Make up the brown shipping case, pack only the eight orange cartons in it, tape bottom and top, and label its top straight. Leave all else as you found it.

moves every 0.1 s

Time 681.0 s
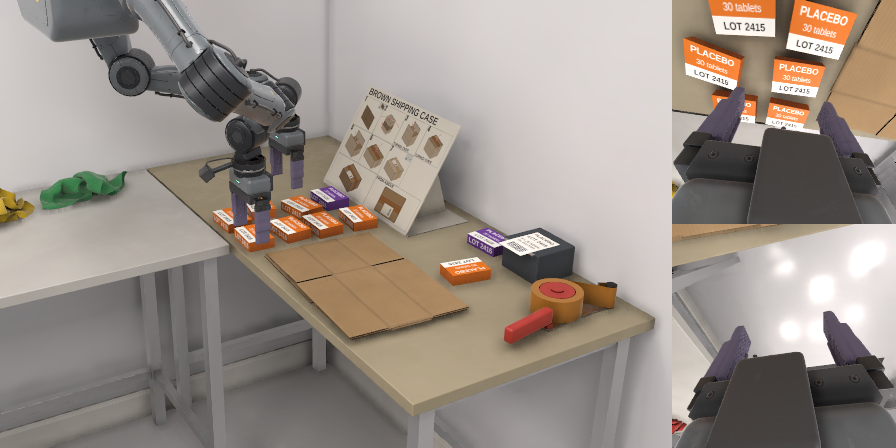C524 R453706688500600500552500415094e449608619 L465716785500600500552500415094e376649787

hold
B500499496
B500498487
B501496474
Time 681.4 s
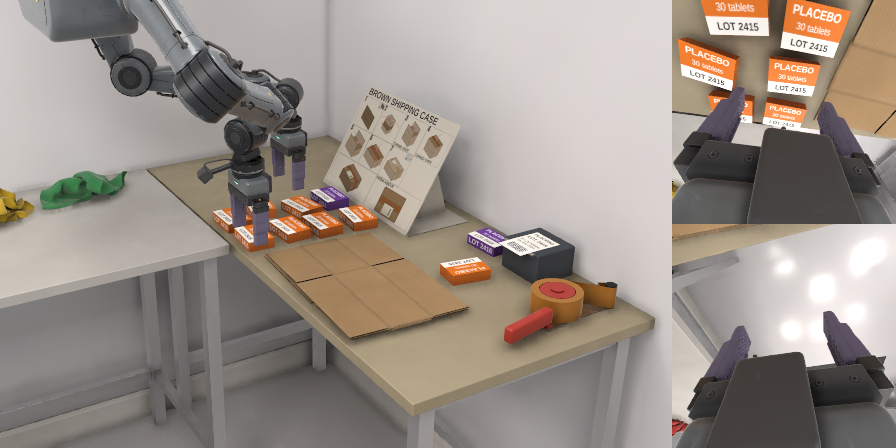C524 R453706685500600500550500413094e447608617 L467716782500600500550500413094e377649786

B501494462
B501492450
B501490441
B501489434
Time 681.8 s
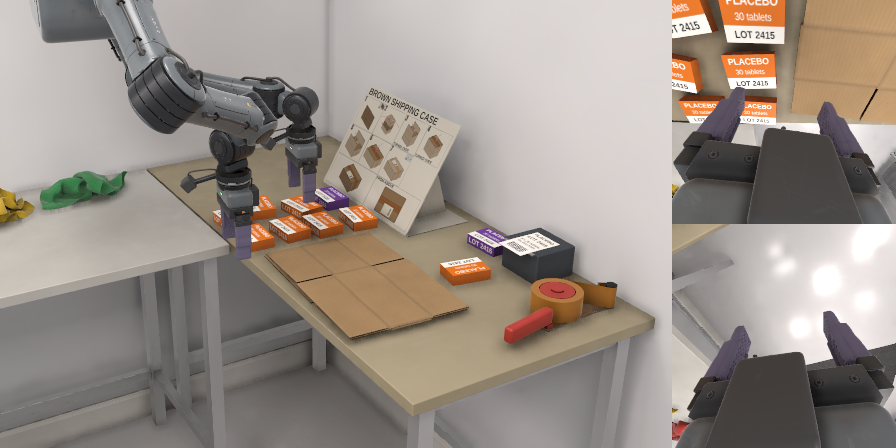C524 R447706668500600500535500406094e432608603 L477716761500600500535500406094e387649781

B501488430
B501487427
B501488427
B501488429
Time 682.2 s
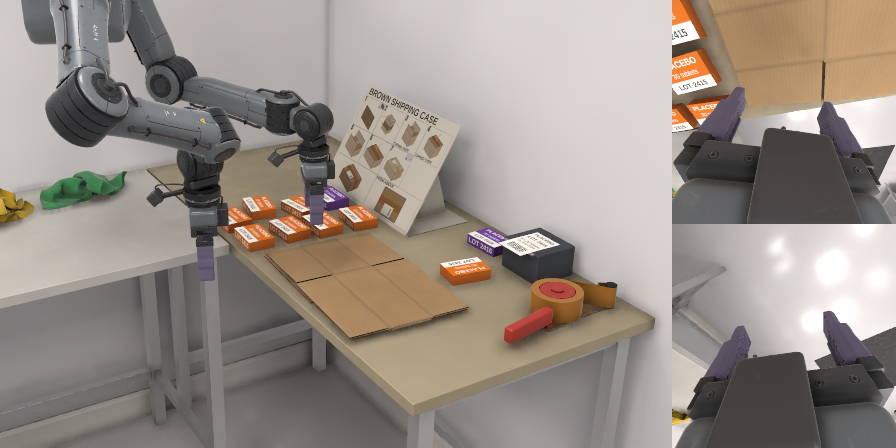C524 R434706646500600500513500401094e405608586 L484716730500600500513500401094e402649770

B501489434
B500490440
B500492449
B501493459
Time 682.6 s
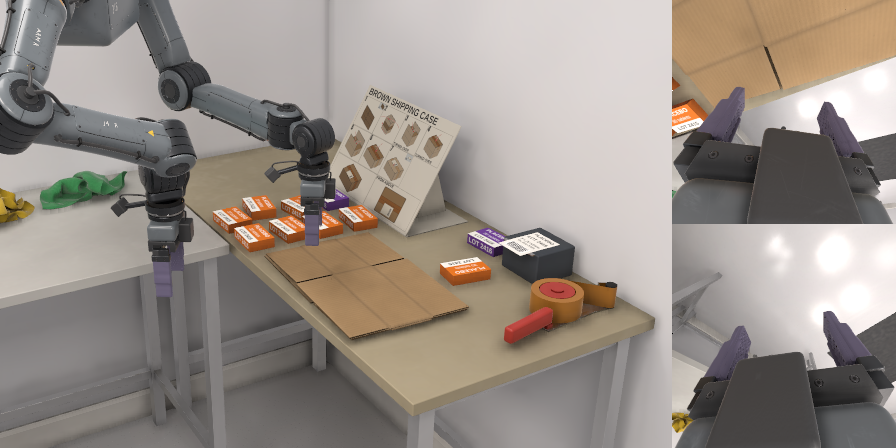C524 R420706632500600500495500400094e380608577 L485716705500600500495500400094e411649758

B501495471
B500497483
hold
hold
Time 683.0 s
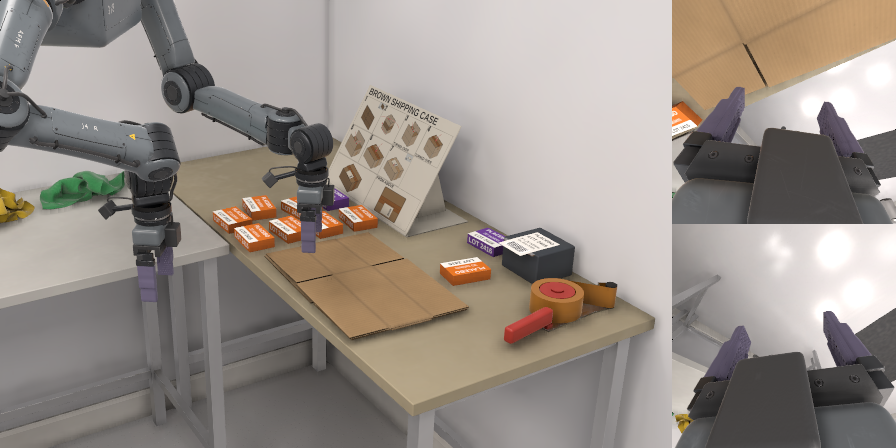C524 R417706628500600500491500400094e372608576 L484716699500600500491500400094e414649754

hold
hold
hold
R500501500 L500501500
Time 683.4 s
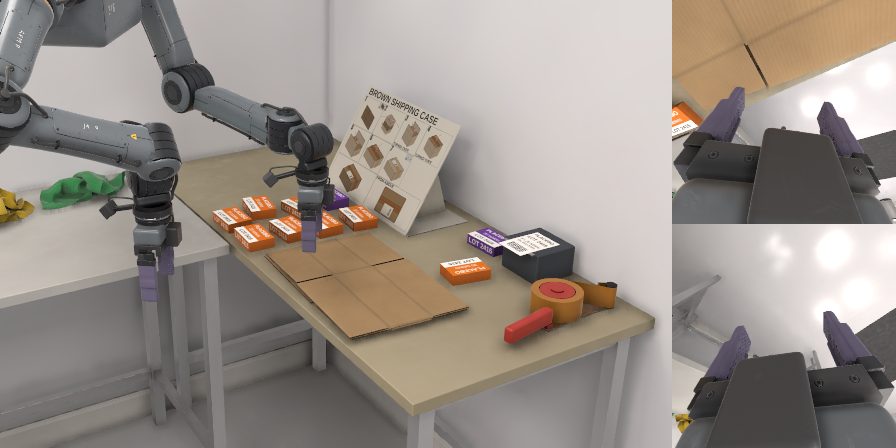C524 R417706629500600500491500400094e372608576 L484716699500600500491500400094e414649754

R500507500e500507500 L500507500e500507500
R500516500e500516500 L500516500e500516500
R499522500e500521500 L500522500e500521500
R500522500e500522500 L500522500e500521500
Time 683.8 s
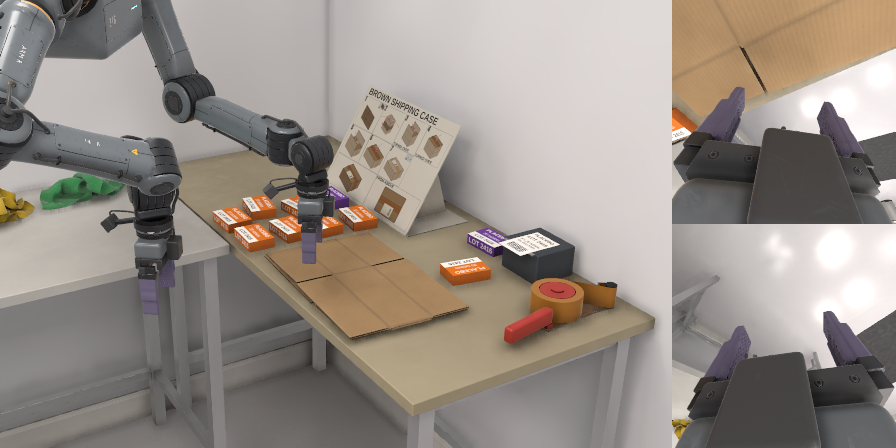C524 R417714629500600500491500400094e372614576 L484724699500600500491500400094e414654754

R500519500e500520500 L500519500e500520500
R500513500e500515499 L500513500e499517500
R500505500
hold
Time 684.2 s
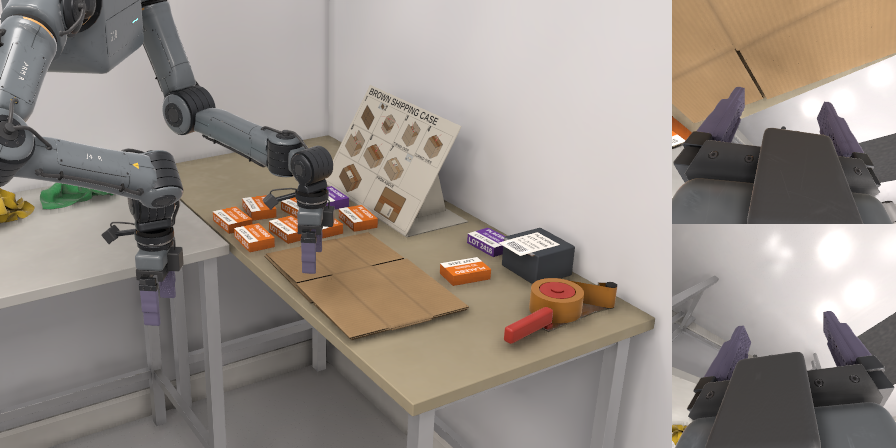C524 R417718629500600500491500400094e372621576 L484728699500600500491500400094e413661754

hold
hold
hold
hold
L504501502500502498500
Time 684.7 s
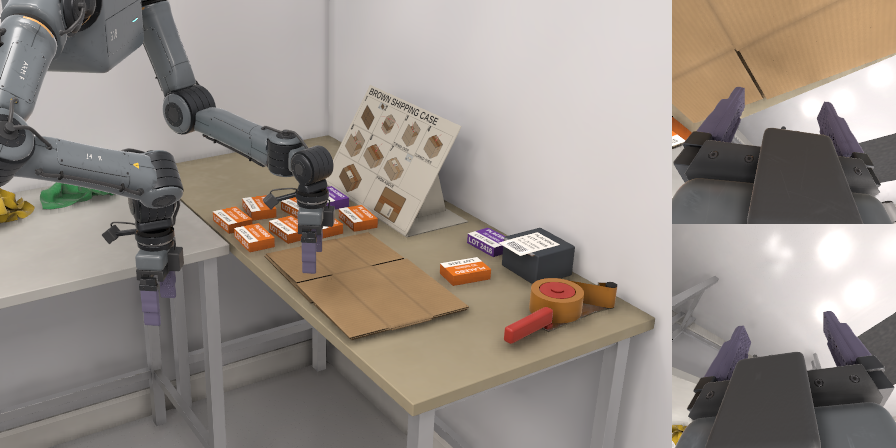C524 R417719629500600500491500400094e372621576 L485728699500600500490500400094e413661754

L511501507501505495500
L519500512501508492500
L526500516501513489500e513500524
L529500521501517487500e518498533
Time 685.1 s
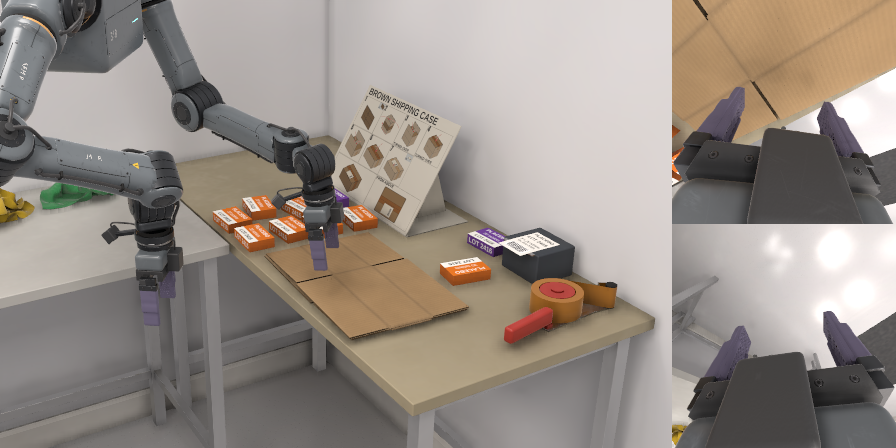C524 R417719628500600500491500400094e372621576 L494728705515599501475504403094e417661761

L528500526501520487500e519496538
L523501529501523489500e519493542
L515503533501525493500e519490544
L506505540502526497500e518487546
